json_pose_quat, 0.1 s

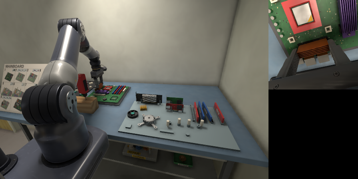R 629 205 54, 0 0 -100, -100 -3 0, 60. Base. Camera -183 -334 424, 86 28 -42, 27 -96 -7
{"arm": {"position": [0.629, 0.205, 0.054], "rotation": [0.001, 0.717, -0.697, 0.001], "gripper": 0.060}, "base": [0.000, 0.000, 0.000]}

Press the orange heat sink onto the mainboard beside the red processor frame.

{"arm": {"position": [0.629, 0.205, 0.049], "rotation": [-0.001, 0.717, -0.697, 0.000], "gripper": 0.051}}
